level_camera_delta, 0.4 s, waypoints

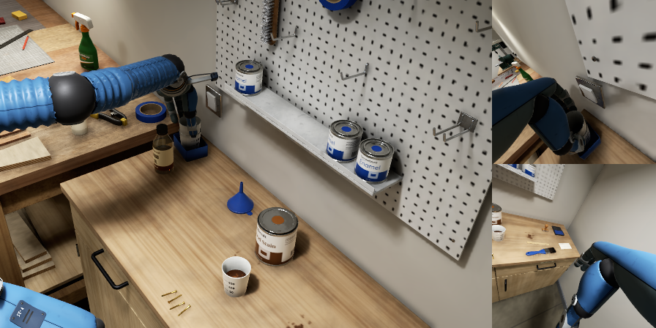R -232 792 471, 0 100 0, 99 0 -13, 154, tips 26 -17 196, 37 167 199, 7 168 200, -22 168 194. L -132 980 1510, 17 98 3, 22 0 -98, 70, tips 27 -26 198, 37 -122 200, 7 -122 199, -22 -117 194. Camera 1096, 3 60 80, 100 -5 0

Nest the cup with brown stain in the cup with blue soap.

R500500500500500500500 L500496501500500500511t500507500i500492500m500491500r500485500
